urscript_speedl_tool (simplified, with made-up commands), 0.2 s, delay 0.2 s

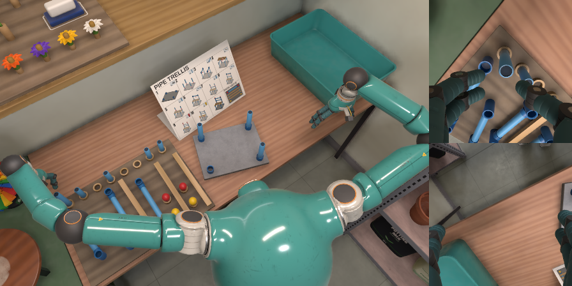R 418 995 640, 0 100 0, -98 0 -18, 126, tips 0 -75 146, 12 74 147, -12 74 147. L -643 1089 394, 0 100 -1, 27 1 96, 35, tips 0 26 145, 12 -26 147, -12 -26 146. Base. Camera 2093, -2 88 48, 100 3 0

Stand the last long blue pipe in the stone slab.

right: speedl(in_tool([0.000, 0.000, 0.000, 0.00, 0.00, 0.00]), a=5)
right: rq_move(0)
right: set_thumb([0.000, 0.000, 0.000])
right: set_index([0.000, 0.000, 0.000])
right: set_middle([0.000, 0.000, 0.000])
left: speedl(in_tool([0.000, 0.000, 0.000, 0.00, 0.00, 0.00]), a=5)
left: rq_move(185)
left: set_thumb([0.000, 0.000, 0.000])
left: set_index([0.000, 0.000, 0.000])
left: set_middle([0.000, 0.000, 0.000])
set_base([0.000, 0.000, 0.00])
